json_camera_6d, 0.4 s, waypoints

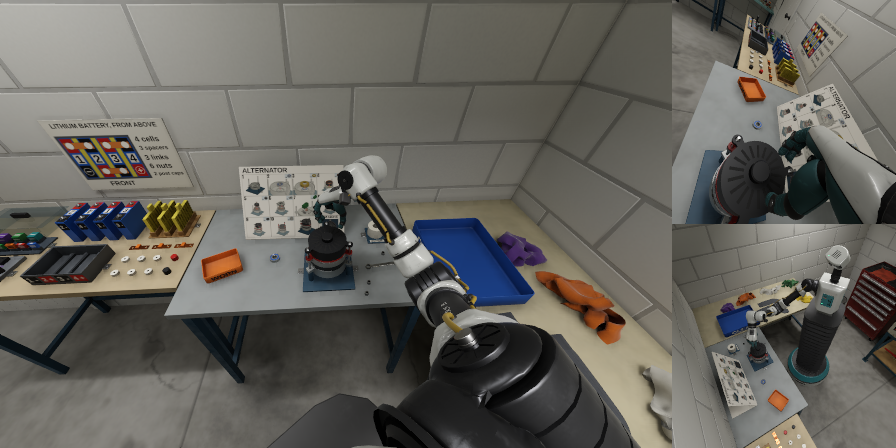R -17 -8 759, 0 75 66, -89 -30 34, 54, tips 15 11 124, 24 80 125, 6 80 125, -10 40 65, -21 39 59. Base. Head -37 41. Camera 733, 0 -75 -66
{"arm": {"position": [-0.017, -0.008, 0.759], "rotation": [-0.453, 0.589, -0.669, -0.892, -0.301, 0.339], "gripper": 0.054, "thumb": [0.015, 0.011, 0.124], "index": [0.024, 0.080, 0.125], "middle": [0.006, 0.080, 0.125], "ring": [-0.010, 0.040, 0.065], "little": [-0.021, 0.039, 0.059]}, "base": [0.000, 0.000, 0.000], "head": [-0.647, 0.722]}

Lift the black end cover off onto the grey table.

{"arm": {"position": [-0.027, 0.015, 0.769], "rotation": [-0.449, 0.597, -0.664, -0.893, -0.300, 0.335], "gripper": 0.043, "thumb": [0.015, 0.013, 0.124], "index": [0.024, 0.080, 0.125], "middle": [0.006, 0.081, 0.125], "ring": [-0.010, 0.040, 0.066], "little": [-0.021, 0.039, 0.060]}, "base": [0.000, 0.000, 0.000], "head": [-0.647, 0.721]}
